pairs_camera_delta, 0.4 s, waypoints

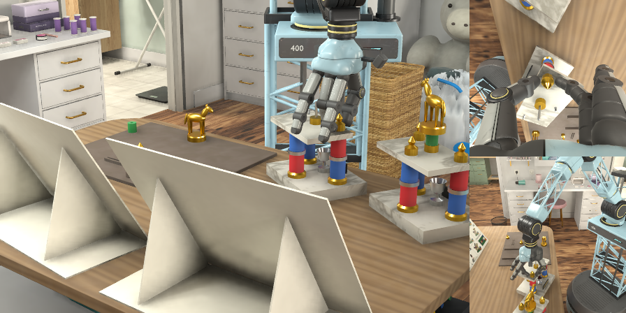R 222 -78 1654, 2 94 33, -67 26 -70, 28, tips 0 -27 176, 30 98 176, 0 24 178, -30 109 168. Camera 659, -2 -94 -34

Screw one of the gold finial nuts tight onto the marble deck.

position x=+0 y=+1 z=+1 rotation rx=-0.7 ry=-39.9 rz=-14.2 grip=-21 thumb thumb_x=+0 thumb_y=+5 thumb_z=+0 index index_x=+0 index_y=+27 index_z=-19 middle middle_x=+0 middle_y=-6 middle_z=+0 ring ring_x=+0 ring_y=+15 ring_z=-11
